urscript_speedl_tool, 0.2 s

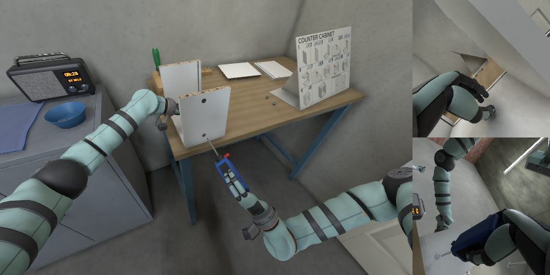R 75 398 236, -42 -3 91, -45 -86 -23, 37, tips 11 14 104, 18 63 105, 4 64 105. L -30 405 487, 39 90 17, -83 43 -36, 16, tips 16 -25 103, 20 -54 105, 5 -54 105. Base. Head -4 35. Camera 438, 1 71 70, 100 -1 0

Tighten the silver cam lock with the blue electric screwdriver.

speedl(in_tool([0.001, 0.001, -0.012, 0.00, 0.00, 0.00]), a=5) # right
rq_move(184) # right
set_thumb([0.000, 0.000, 0.000]) # right
set_index([0.000, 0.000, 0.000]) # right
set_middle([0.000, 0.000, 0.000]) # right
speedl(in_tool([-0.001, -0.002, -0.002, 0.00, 0.00, 0.00]), a=5) # left
rq_move(123) # left
set_thumb([-0.013, -0.007, 0.002]) # left
set_index([0.000, 0.000, 0.000]) # left
set_middle([0.000, 0.000, 0.000]) # left
set_base([0.000, 0.000, 0.00])
set_head([0.00, 0.00])
